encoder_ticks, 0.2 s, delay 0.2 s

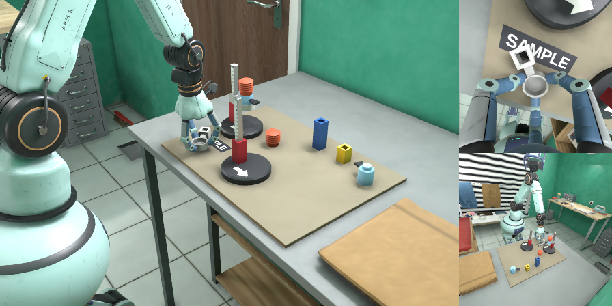R joints -2 19 125 -1 20 112, 392 13 33, 10 0 -99, -32 -95 -4, 37, tips 0 -26 146, 23 14 146, -23 14 146. Torso joints 226. Base. Camera -312 -800 639, 61 61 -52, 69 -72 -3
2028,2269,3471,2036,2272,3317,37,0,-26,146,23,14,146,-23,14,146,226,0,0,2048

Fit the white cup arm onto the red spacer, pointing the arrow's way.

2062,2135,3513,2085,2365,3125,22,0,-6,136,-3,-2,132,3,-2,132,227,0,0,2048
